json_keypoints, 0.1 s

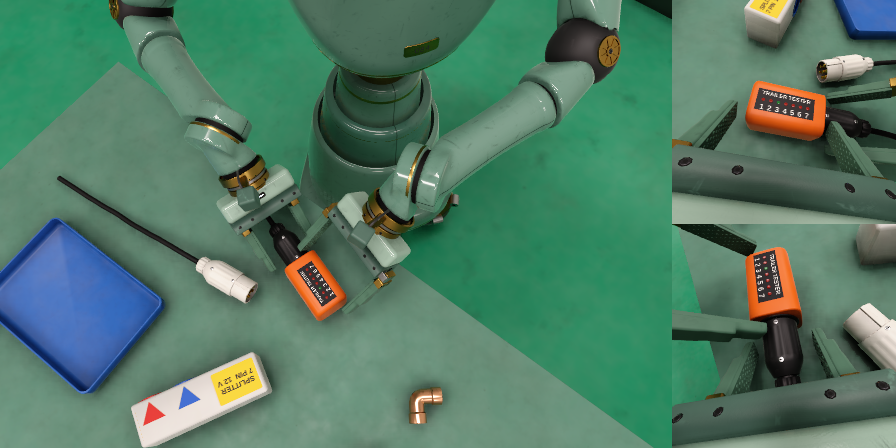R 376 -298 27, 69 20 -69, 28 -96 0, 64. L 440 -254 54, 21 -70 -69, -96 -28 0, 105. Camera 634 -291 792, -34 9 -94, 32 95 -2
{"right": {"points": [293.1, -322.4, 110.2, 364.5, -257.9, 27.0, 388.2, -338.8, 27.2]}, "left": {"points": [415.4, -170.4, 135.8, 380.4, -271.7, 53.3, 500.4, -236.5, 53.9]}}

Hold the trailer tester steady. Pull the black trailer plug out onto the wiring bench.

{"right": {"points": [293.0, -322.3, 110.3, 364.3, -257.7, 27.1, 388.1, -338.6, 27.3]}, "left": {"points": [415.3, -170.4, 135.7, 380.3, -271.7, 53.2, 500.2, -236.5, 53.8]}}
